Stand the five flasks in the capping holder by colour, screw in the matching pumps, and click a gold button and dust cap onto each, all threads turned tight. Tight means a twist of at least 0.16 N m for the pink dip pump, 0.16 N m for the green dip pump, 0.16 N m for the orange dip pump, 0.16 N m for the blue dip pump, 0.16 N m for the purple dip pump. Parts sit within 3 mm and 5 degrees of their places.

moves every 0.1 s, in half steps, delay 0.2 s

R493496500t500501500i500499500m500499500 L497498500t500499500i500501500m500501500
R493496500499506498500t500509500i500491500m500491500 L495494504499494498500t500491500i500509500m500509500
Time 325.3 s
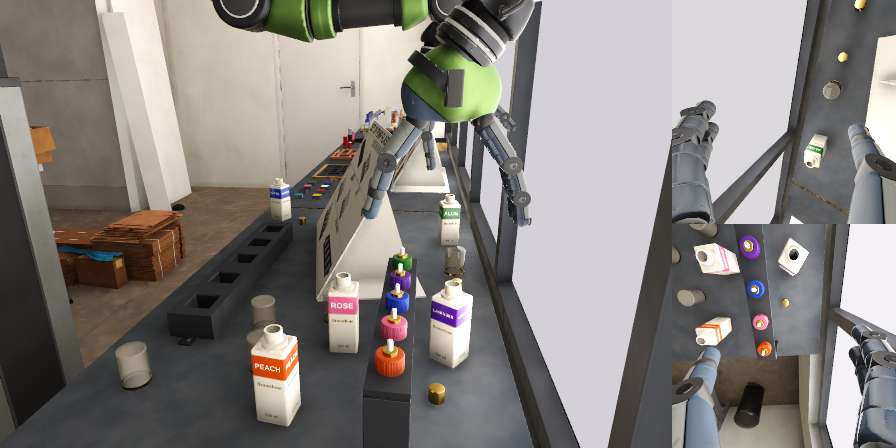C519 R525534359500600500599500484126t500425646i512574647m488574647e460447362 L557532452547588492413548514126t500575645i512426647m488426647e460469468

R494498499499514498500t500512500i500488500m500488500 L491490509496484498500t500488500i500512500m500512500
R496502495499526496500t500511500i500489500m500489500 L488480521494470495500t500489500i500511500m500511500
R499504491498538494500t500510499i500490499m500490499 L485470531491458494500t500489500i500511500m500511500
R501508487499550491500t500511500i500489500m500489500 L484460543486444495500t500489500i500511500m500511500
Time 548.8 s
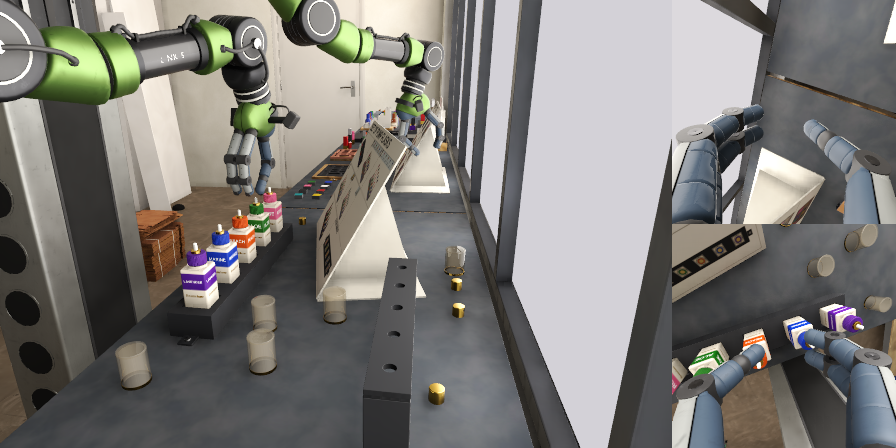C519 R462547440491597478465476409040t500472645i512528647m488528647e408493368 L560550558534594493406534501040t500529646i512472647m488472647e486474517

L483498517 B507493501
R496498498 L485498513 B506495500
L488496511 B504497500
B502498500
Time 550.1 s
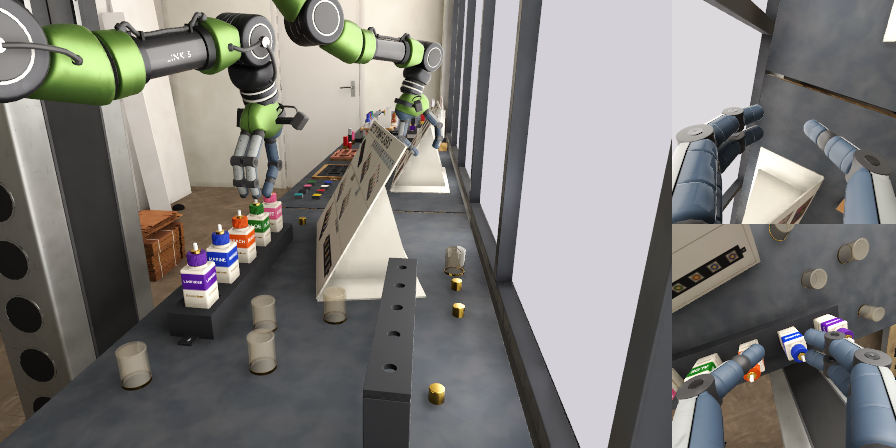C519 R465547436491597477466476409040t500472645i512528647m488528647e411494364 L559550559534594493406534501040t500529646i512472647m488472647e487474514

R497536500e501540502 Le495544496
R498538497e501540502 Le496544498
R498536497e500538500 Le499540498
R498530497e500532500 Le499532498
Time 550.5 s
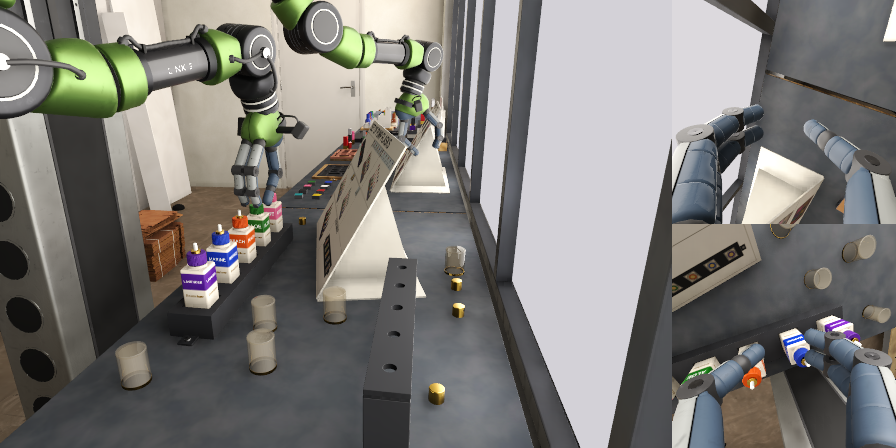C519 R465552436491597477466476409040t500472645i512528647m488528647e411500364 L559550559534594493406534501040t500529646i512472647m488472647e486481514

R497520500e501522502 L496498498
hold
hold
hold
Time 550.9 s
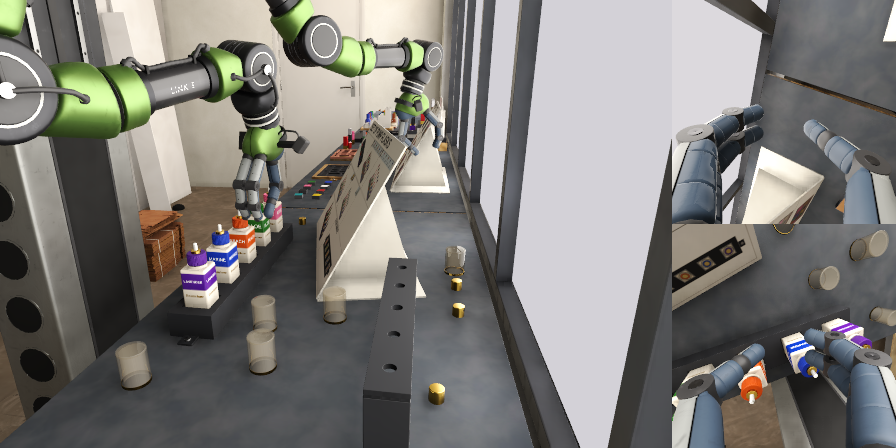C519 R465557436491597477466476409040t500472645i512528647m488528647e411504364 L559550559534594493406534501040t500529646i512472647m488472647e486486513

R514502478502498496500t500502501i500497500m500497500
R533506454507494493500t500505499i500495499m500495499 L499498498
R563506423511492487500t500502500i500497500m500497500
R587504402512490486500t500507498i500494499m500494499
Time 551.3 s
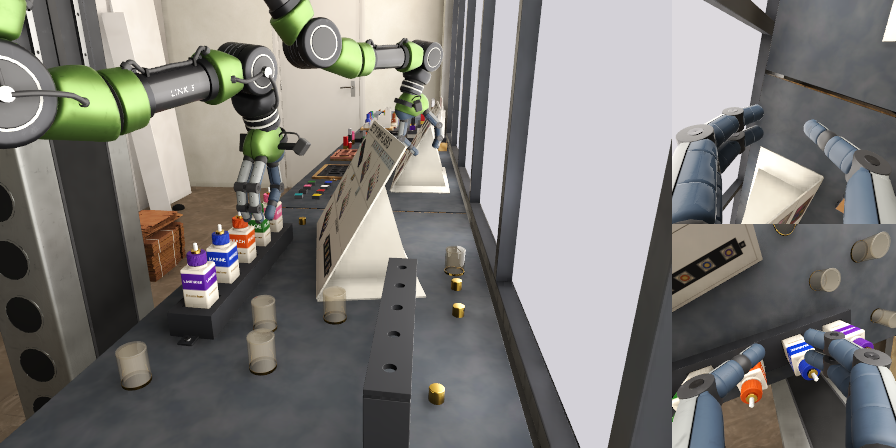C519 R467558433493597478466477409036t500474645i512526647m488526647e410504362 L559550559534594493406534501040t500529646i512472647m488472647e486486513

R606498391513492483500t500499500i500501500m500500501
R620494389511494485500i500501500m500501500
R632492395508498484500
R641490405507500485500t500498501
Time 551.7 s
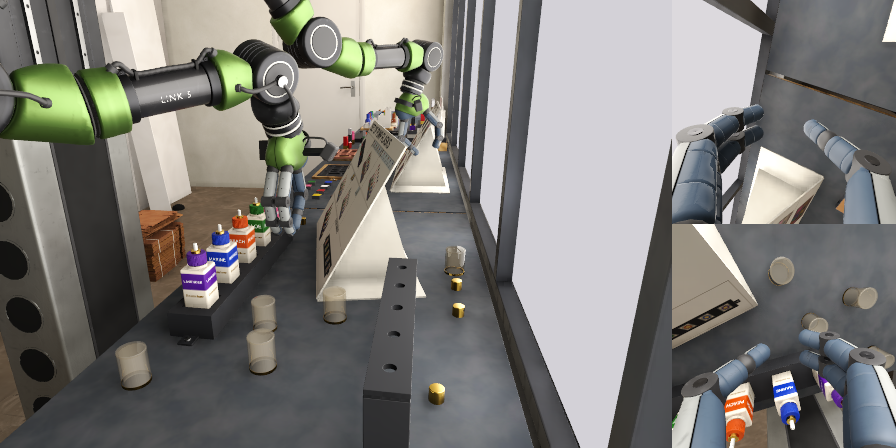C519 R486558415502599487469488406032t500475645i512524646m488524647e403503364 L559550559534594493406534501040t500529646i512472647m488472647e486486513

R651492418505502486500
R658496435502504489500
R663510459501506492500
R662526485500506493500
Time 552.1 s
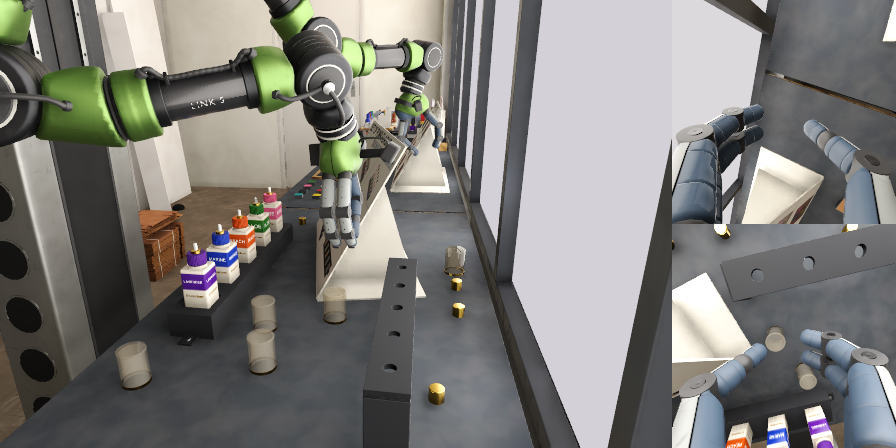C519 R512557402509599490467493406034t500474646i512525646m488525646e414504372 L559550559534594493406534501040t500529646i512472647m488472647e486486513

R651550514498506494500
R635574540498506497500
R606596554
R577606558
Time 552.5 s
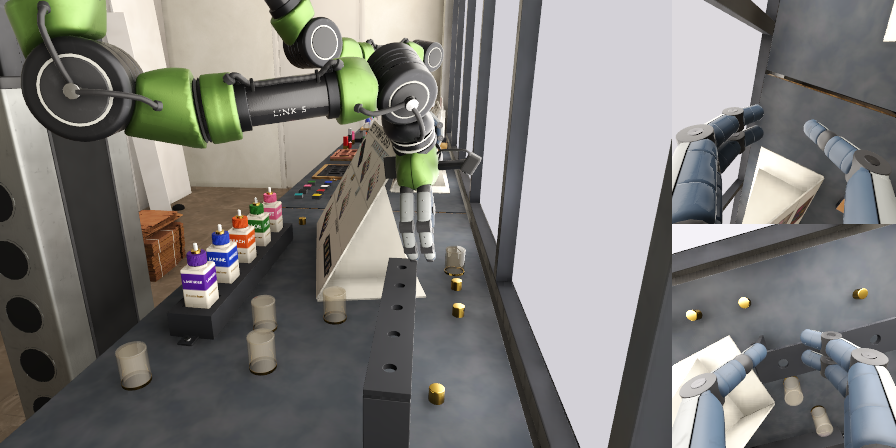C519 R534564403510599489464493407034t500474646i512525646m488525646e437503376 L559550559534594493406534501040t500529646i512472647m488472647e486486513

R544596544
R521576529
R507548513
hold
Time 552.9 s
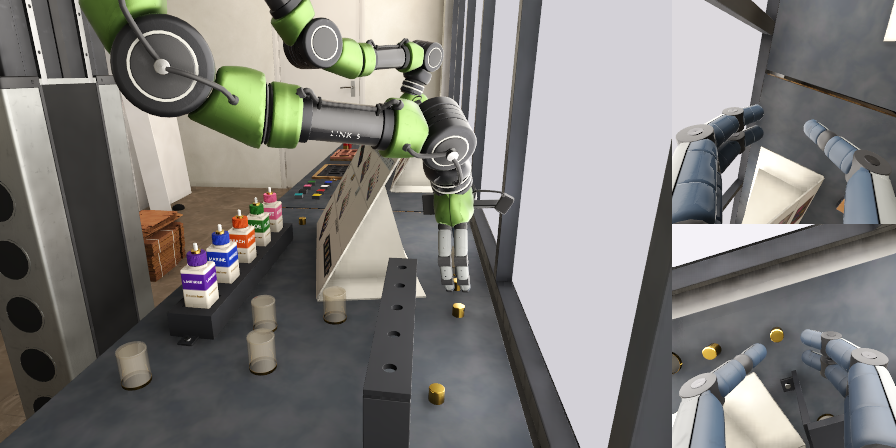C519 R545582411510599488463493407034t500474646i512525646m488525646e453498381 L559550559534594493406534501040t500529646i512472647m488472647e486486513

hold
hold
hold
R497516502
R498530504t500504500i500496500m500496500
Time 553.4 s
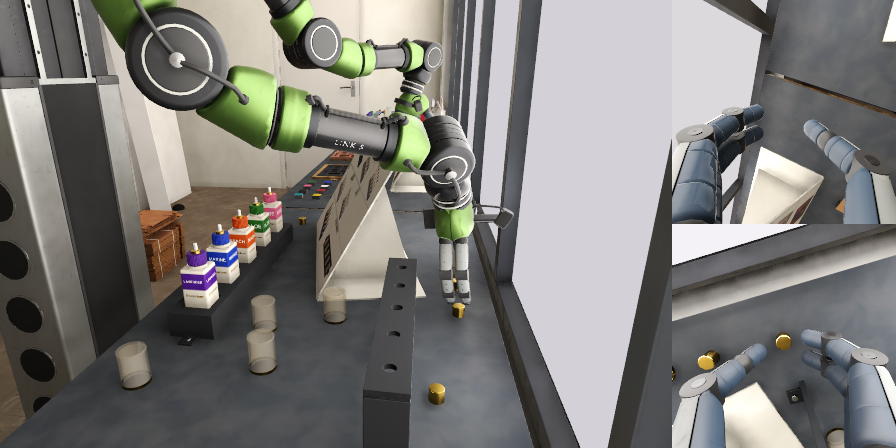C519 R546584411510599488463493407034t500474646i512525646m488525646e454497382 L559550559534594493406534501040t500529646i512472647m488472647e486486513

R498540504t500512500i500488500m500489500
R498538501t500512500m500489500
R497526500i500492500
Rt500506498i500496499m500496499
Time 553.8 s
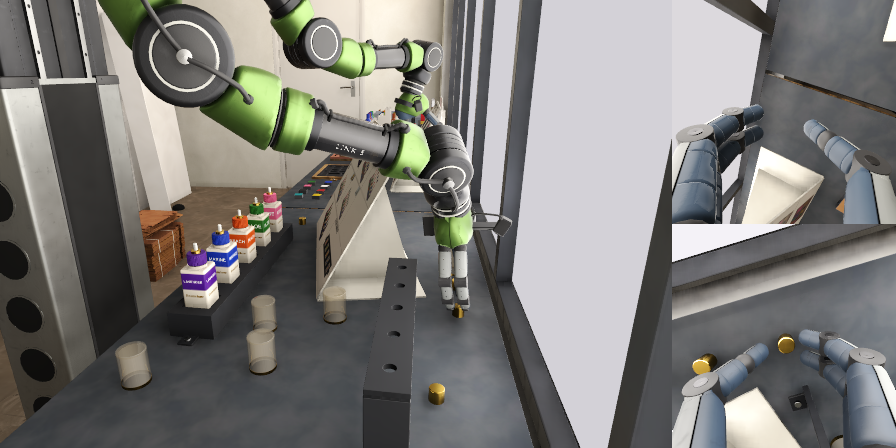C519 R546589412510599488463493407021t500480646i512518647m488519647e457495383 L559550559534594493406534501040t500529646i512472647m488472647e486486513

Rt500511495i500491497m500491497
Rt500517492i500486494m500486494
Rt500517492i500486494m500486494
hold
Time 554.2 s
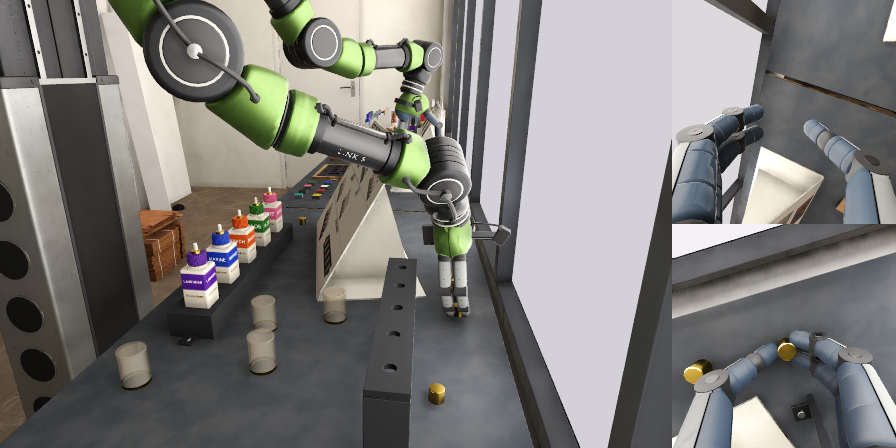C519 R546591412511599489463493407009t500488644i512513646m488513646e458495383 L559550559534594493406534501040t500529646i512472647m488472647e486486513

R498486497500498500500t500515493
R495460494501494502500m500487495
R488424487505488504500
R473390473508482504500
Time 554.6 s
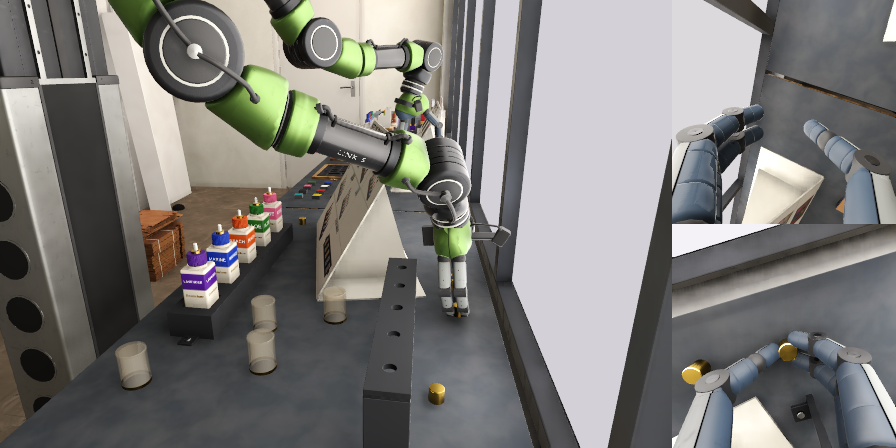C519 R546589412511599489464493407008t500488644i512512646m488513645e457496382 L559550559534594493406534501040t500529646i512472647m488472647e486486513

R454370460509478506500
R431364449509474506500
R408368451509472506500
R387378463508472504500
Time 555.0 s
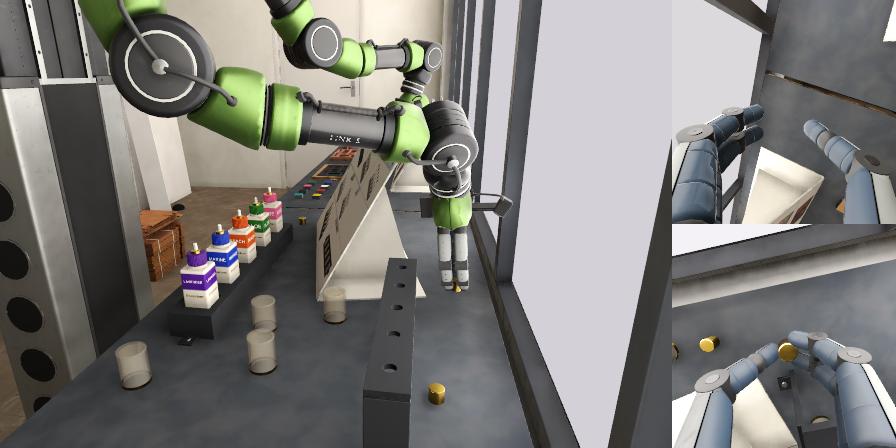C519 R541573408509599494474497404008t500488644i512512646m488513645e446500377 L559550559534594493406534501040t500529646i512472647m488472647e486486513

R370394490507472503500
R360412522504474499500
R357430554503474498500
R359448582502476496500
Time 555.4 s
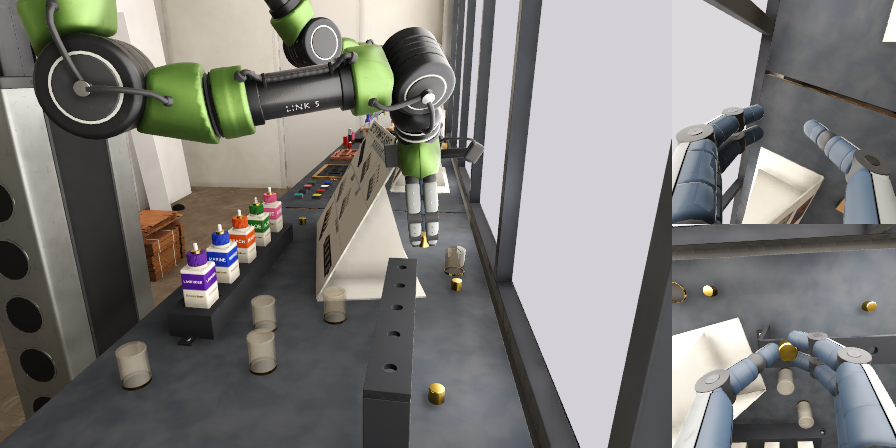C519 R523553403509600500490501401008t500488644i512512646m488513645e428504374 L559550559534594493406534501040t500529646i512472647m488472647e486486513

R366464602502478496500
R373476614502480496500
R380486624501480494500
R383494629499480496500
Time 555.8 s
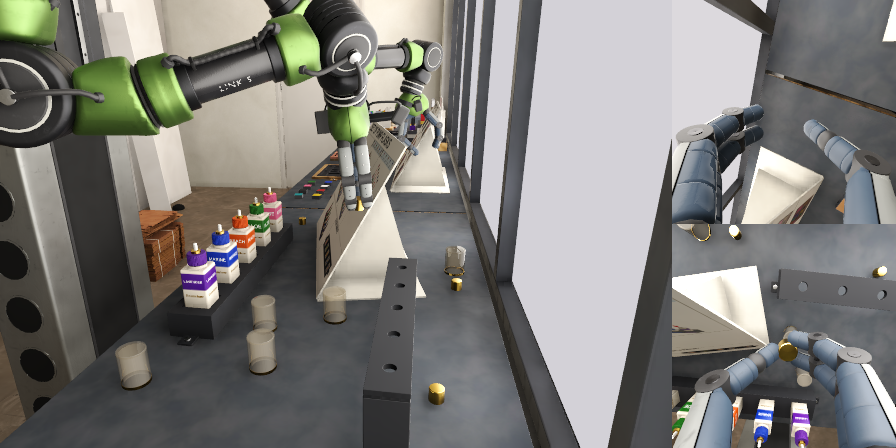C519 R500544417512599502503502400008t500488644i512512646m488513645e412504370 L559550559534594493406534501040t500529646i512472647m488472647e486486513

R387500634499482496500
R391506636499482496500
R393512639499482496500
R394518640499480498500
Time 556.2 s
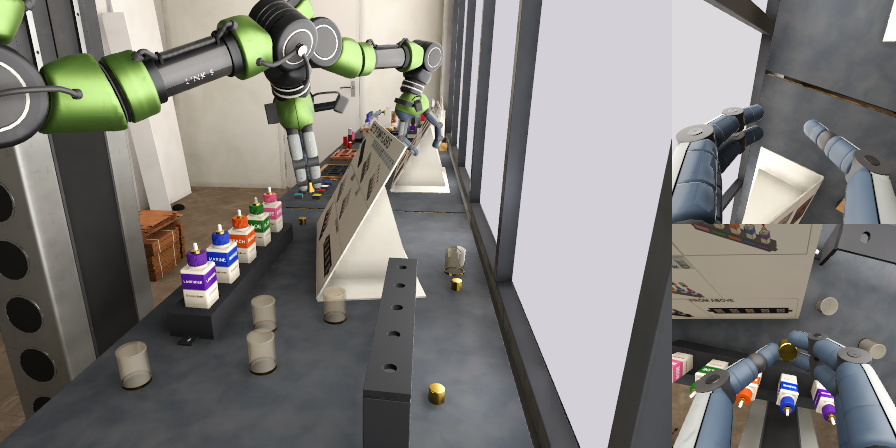C519 R482543439515599502514500401008t500488644i512512646m488513645e411504366 L559550559534594493406534501040t500529646i512472647m488472647e486486513

R398526635500482500500
R405534628498482501500
R420542605498484501500
R442546574500486503500t500514494i500486494
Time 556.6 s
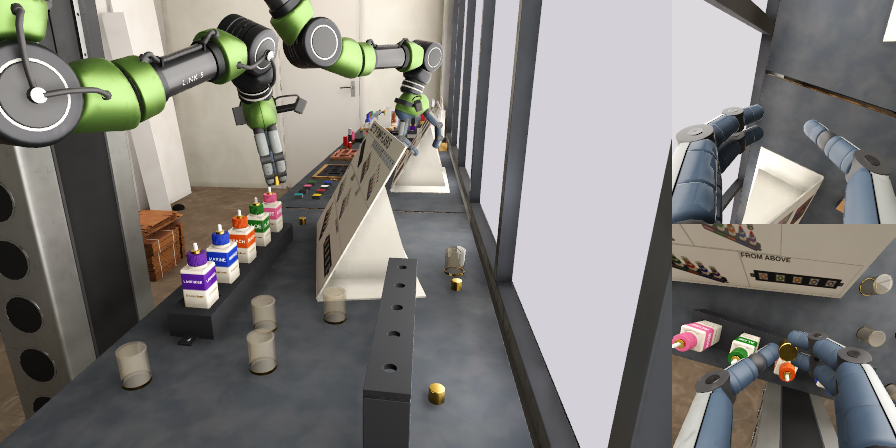C519 R465547462516599502524498403008t500488644i512512646m488513645e417505371 L559550559534594493406534501040t500529646i512472647m488472647e486486513

R464540543
R482526520
hold
hold
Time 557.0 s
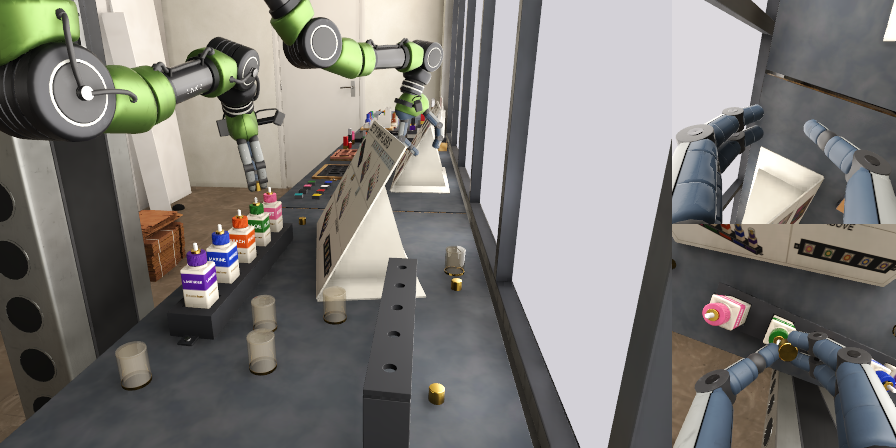C519 R456554474515599502531497405008t500488644i512512646m488513645e420505377 L559550559534594493406534501040t500529646i512472647m488472647e486486513

R497500500
hold
hold
R497500502492500496500
R497504502487500492500
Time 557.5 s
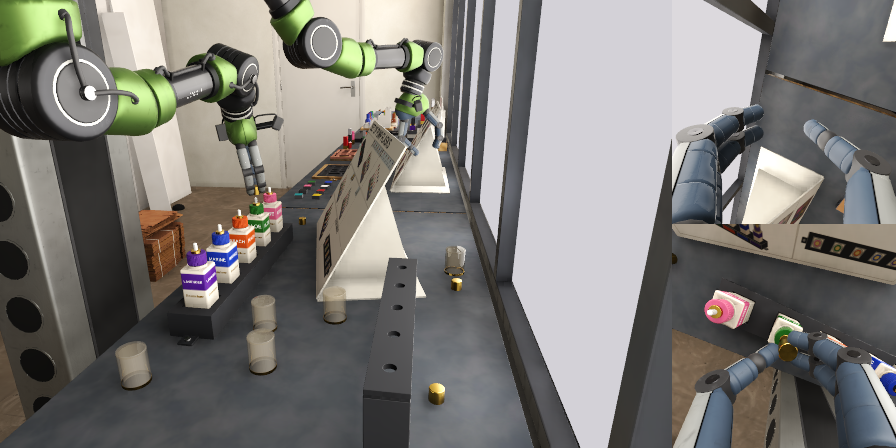C519 R456555475515599502531498405008t500488644i512512646m488513645e420505377 L559550559534594493406534501040t500529646i512472647m488472647e486486513

R496508505485500493500
R497514502489500495500
R497518500
R497520500
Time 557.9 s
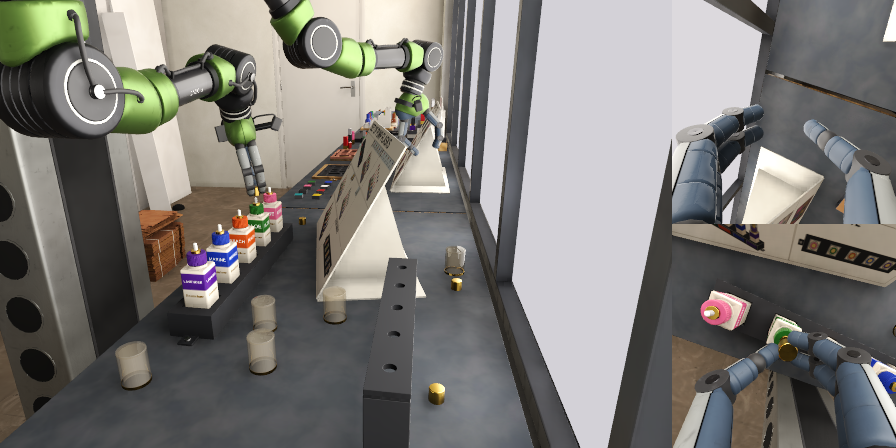C519 R456556475518598495531490405008t500488644i512512646m488513645e421504380 L559550559534594493406534501040t500529646i512472647m488472647e486486513

R499520498
R499518498
R499516498
R497516500
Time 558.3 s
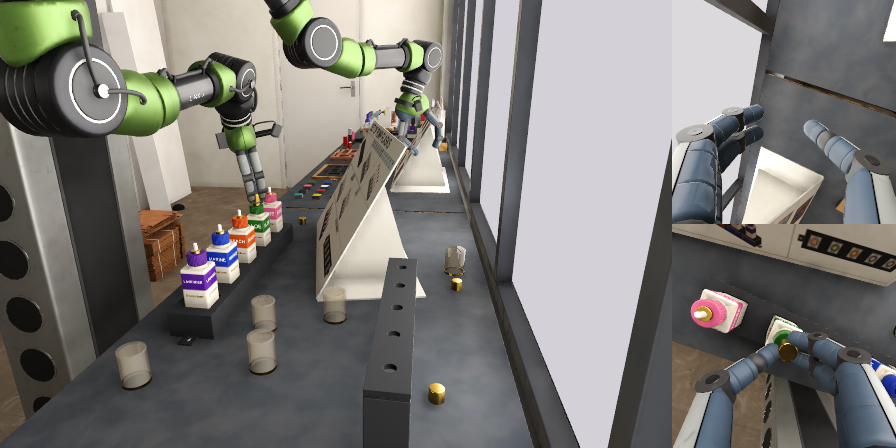C519 R456559475518598494531489406007t500488644i512512646m488513645e421504380 L559550559534594493406534501040t500529646i512472647m488472647e486486513

hold
hold
hold
R498504497t500509497i500489496m500490497
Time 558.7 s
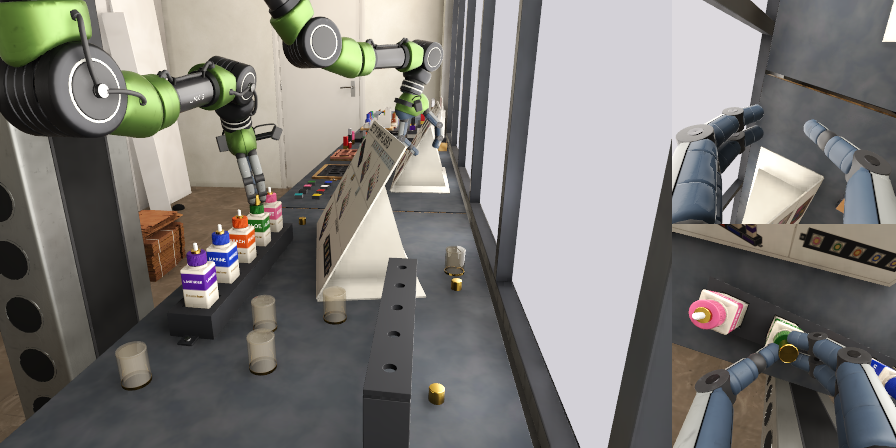C519 R456560475518598495531489406007t500489643i512512645m488512645e421504381 L559550559534594493406534501040t500529646i512472647m488472647e486485513

R496500495t500503499i500496499m500497499
Rt500499500i500501500m500501500
R496496495t500498500i500502500m500502500
R498476494499500498500t500497500i500503500m500503500
R502452486t500496500i500504500m500504500
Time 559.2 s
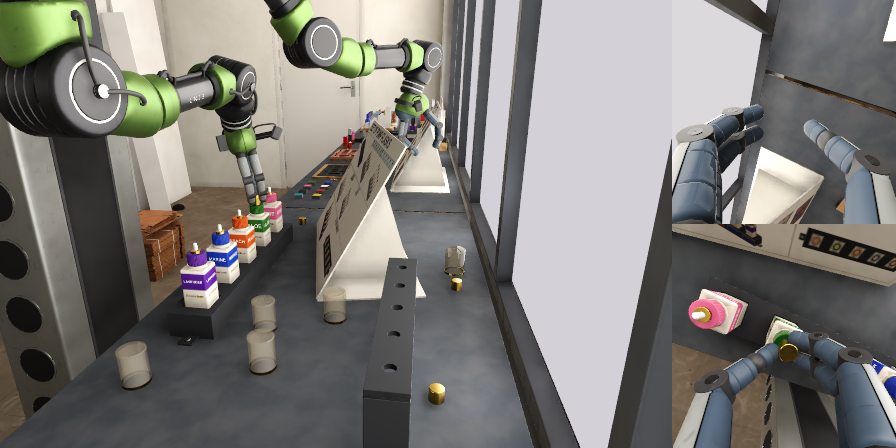C519 R456560475518598494531489406011t500487644i512514646m488514645e421504380 L559550559534594493406534501040t500529646i512472647m488472647e486486513

R516430464498500497500t500489500i500510500m500510500
R534424434496502498500t500490501
R555438401494504499500i500507501m500506501
R574458380496506501500
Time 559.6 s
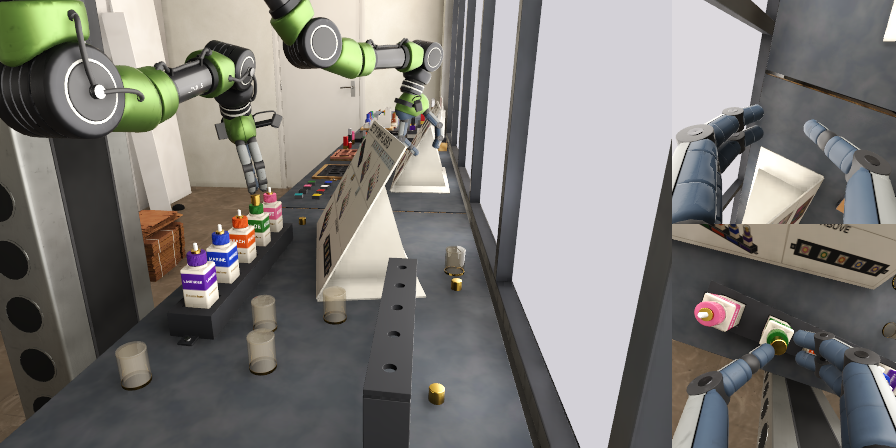C519 R459549468519598493530487406030t500476645i512523646m488523646e420504378 L559550559534594493406534501040t500529646i512472647m488472647e486486513

R588480370497508502500
R596492367497510502500
R600502369495512504500
R603508369496514505500
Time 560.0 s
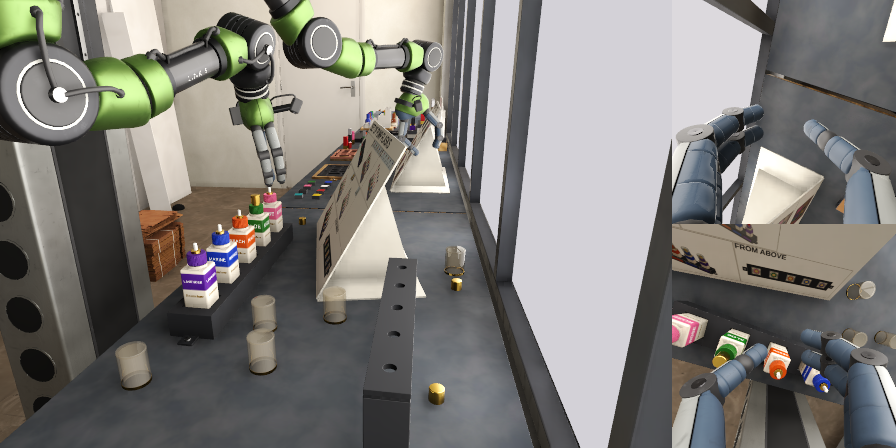C519 R472545450518598491527487405033t500475645i512525647m488525647e416505370 L559550559534594493406534501040t500529646i512472647m488472647e486486513

R604514371497516507500
R606518370499516508500
R607520371499518508500
R607522371500518510500
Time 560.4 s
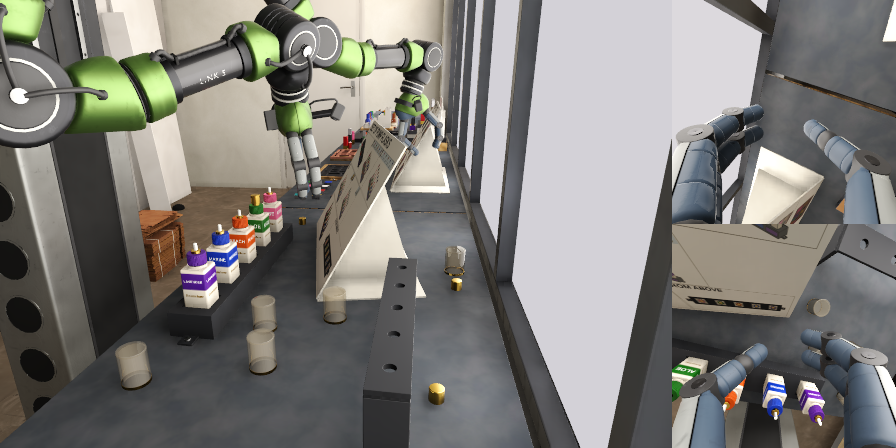C519 R489547428512599489520487403033t500475645i512525647m488525647e414504370 L559550559534594493406534501040t500529646i512472647m488472647e486486513

R607524371498520511500
R606528370499520513500
R603534369501522512500
R599538367502522513500
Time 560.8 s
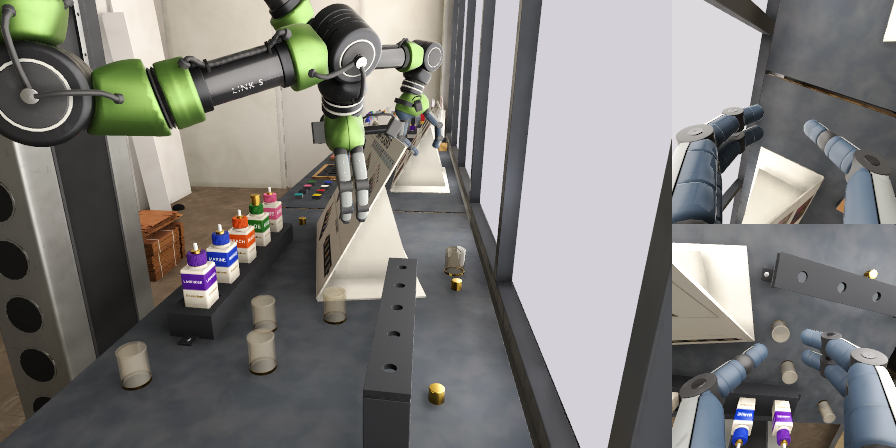C519 R509552405503599489508488401033t500475645i512525647m488525647e423504374 L559550559534594493406534501040t500529646i512472647m488472647e486486513

R593546366501522512500
R586554366502522513500
R572570367504522512500
R555584371504522512500
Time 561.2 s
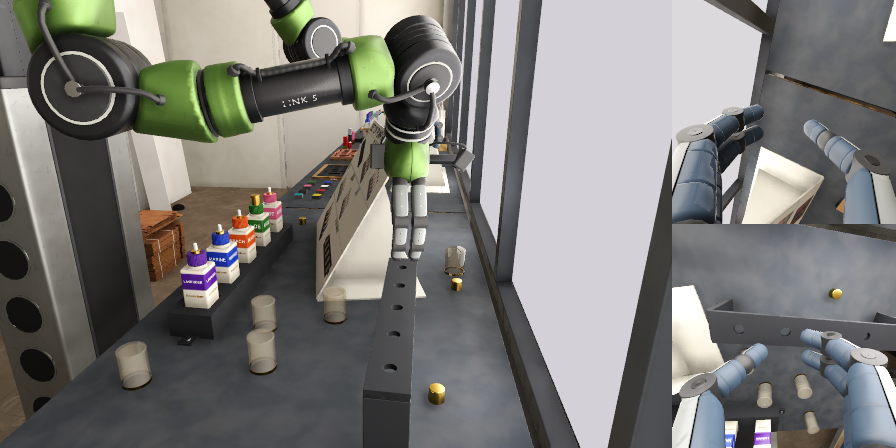C519 R523559385495599490498490400033t500475645i512525647m488525647e438502373 L559550559534594493406534501040t500529646i512472647m488472647e486486513

R525598388504520509500
R500602411503518508500
R482592441502514506500
R478574466501510504500
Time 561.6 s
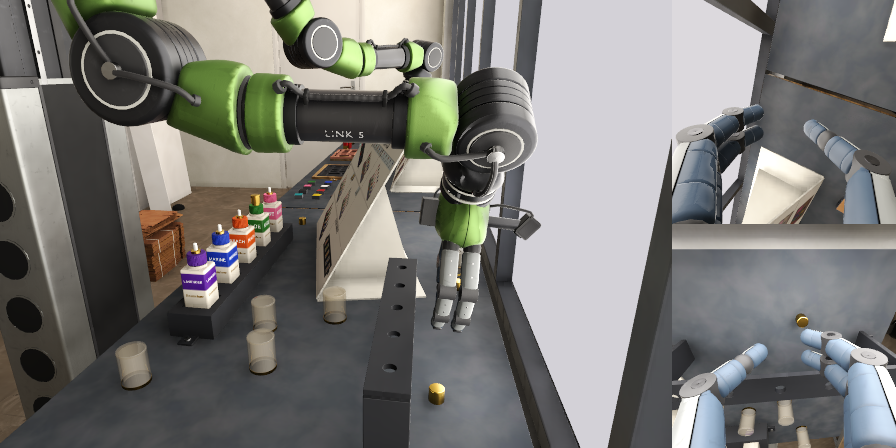C519 R529576365487599495486493401033t500475645i512525647m488525647e450499367 L559550559534594493406534501040t500529646i512472647m488472647e486486513

R485544486
hold
R496506498
hold
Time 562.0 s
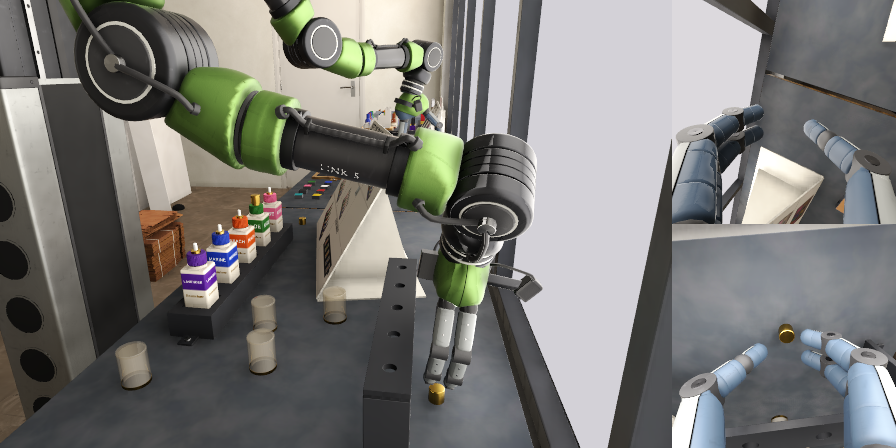C519 R527583362485599496483493402033t500475645i512525647m488525647e452498365 L559550559534594493406534501040t500529646i512472647m488472647e486486513

hold
hold
R496514498502502499500
R495530496t500503500i500496500m500496500
R495540496t500511500i500488500m500488500
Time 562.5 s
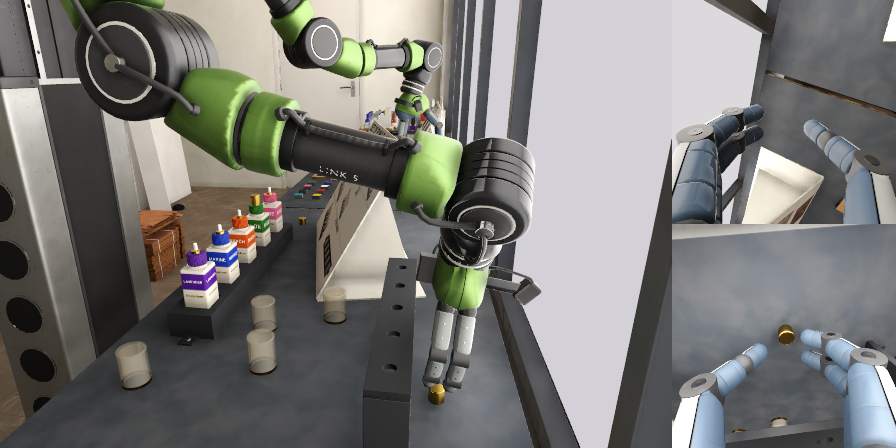C519 R527584362485599496482493402033t500475645i512525647m488525647e452498365 L559550559534594493406534501040t500529646i512472647m488472647e486486513

R495538496i500488500m500488500
R496526498i500492500m500493500
Rt500505499i500495499m500496499
Rt500511496i500491497m500492497
